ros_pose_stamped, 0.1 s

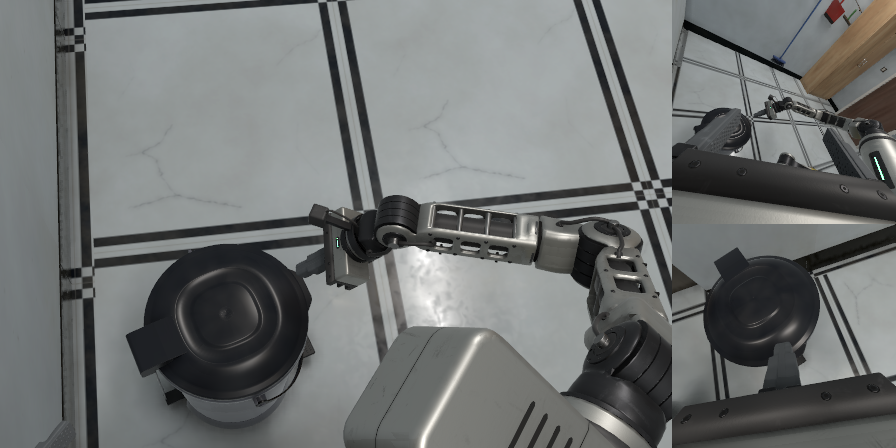R 489 -237 409, 46 39 -80, 64 -76 0, 0. L 427 174 839, 15 -94 -31, -87 -27 41, 110. Camera 201 214 1718, 20 -38 -90, -80 -60 7
right_pose: {position: {x: 0.4889, y: -0.2374, z: 0.4093}, orientation: {x: -0.891, y: -0.325, z: -0.297, w: 0.110}}
right_gripper: {position: 0.0000}
left_pose: {position: {x: 0.4274, y: 0.1740, z: 0.8386}, orientation: {x: 0.716, y: -0.378, z: 0.351, w: 0.470}}
left_gripper: {position: 0.1100}

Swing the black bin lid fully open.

right_pose: {position: {x: 0.4710, y: -0.2703, z: 0.3843}, orientation: {x: -0.882, y: -0.348, z: -0.294, w: 0.117}}
right_gripper: {position: 0.0003}
left_pose: {position: {x: 0.4274, y: 0.1742, z: 0.8384}, orientation: {x: 0.717, y: -0.378, z: 0.351, w: 0.470}}
